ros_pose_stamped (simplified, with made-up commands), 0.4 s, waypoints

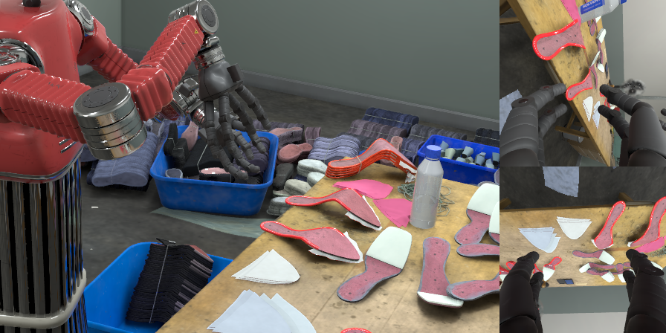R 501 -211 249, 45 -18 -87, 38 92 0, 126, tips 18 -74 147, 18 74 147, -18 74 147, -18 -74 147. L 512 13 106, 72 -57 -39, 17 -41 90, 50, tips 18 33 147, 18 -33 147, -18 -33 147, -18 33 147. Camera 604 -1710 827, -5 92 -39, 100 8 6
right_pose: {position: {x: 0.5013, y: -0.2106, z: 0.2489}, orientation: {x: 0.189, y: 0.949, z: -0.047, w: 0.247}}
right_gripper: {position: 0.1261}
right_thumb: {thumb_x: 0.0184, thumb_y: -0.0739, thumb_z: 0.1467}
right_index: {index_x: 0.0184, index_y: 0.0737, index_z: 0.1467}
right_middle: {middle_x: -0.0184, middle_y: 0.0737, middle_z: 0.1467}
right_ring: {ring_x: -0.0184, ring_y: -0.0737, ring_z: 0.1467}
left_pose: {position: {x: 0.5124, y: 0.0127, z: 0.1060}, orientation: {x: 0.786, y: 0.280, z: 0.293, w: 0.467}}
left_gripper: {position: 0.0496}
left_thumb: {thumb_x: 0.0184, thumb_y: 0.0326, thumb_z: 0.1469}
left_index: {index_x: 0.0184, index_y: -0.0330, index_z: 0.1467}
left_middle: {middle_x: -0.0184, middle_y: -0.0330, middle_z: 0.1467}
left_ring: {ring_x: -0.0184, ring_y: 0.0330, ring_z: 0.1465}

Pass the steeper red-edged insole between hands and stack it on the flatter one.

right_pose: {position: {x: 0.5012, y: -0.2109, z: 0.2488}, orientation: {x: 0.189, y: 0.949, z: -0.047, w: 0.247}}
right_thumb: {thumb_x: 0.0184, thumb_y: -0.0738, thumb_z: 0.1467}
right_index: {index_x: 0.0184, index_y: 0.0736, index_z: 0.1467}
right_middle: {middle_x: -0.0184, middle_y: 0.0736, middle_z: 0.1467}
right_ring: {ring_x: -0.0184, ring_y: -0.0736, ring_z: 0.1467}
left_pose: {position: {x: 0.5346, y: 0.0562, z: 0.0800}, orientation: {x: 0.631, y: 0.358, z: 0.370, w: 0.580}}
left_gripper: {position: 0.0491}
left_thumb: {thumb_x: 0.0184, thumb_y: 0.0321, thumb_z: 0.1464}
left_index: {index_x: 0.0184, index_y: -0.0333, index_z: 0.1464}
left_middle: {middle_x: -0.0184, middle_y: -0.0333, middle_z: 0.1464}
left_ring: {ring_x: -0.0184, ring_y: 0.0325, ring_z: 0.1469}
